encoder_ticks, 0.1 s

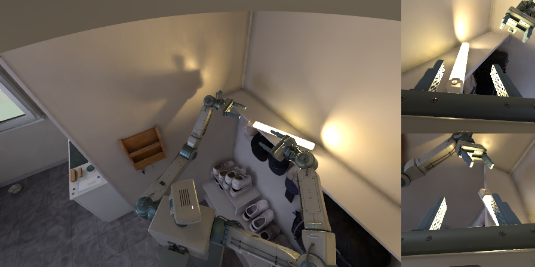R joints 24 138 103 14 46 -81, 453 -332 1762, 67 70 -25, 72 -53 44, 72. L joints 96 -18 41 -91 88 -48, 647 -178 1739, -27 -96 -2, -96 27 -9, 75. Torso joints 930. Camera -187 -228 2445, 64 24 -73, 29 -96 -6
2320,3616,3222,2212,2575,1124,72,3146,1844,2519,1012,3046,1506,75,930

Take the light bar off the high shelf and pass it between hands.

2321,3615,3223,2211,2576,1126,72,3183,1837,2447,924,3096,1514,75,930
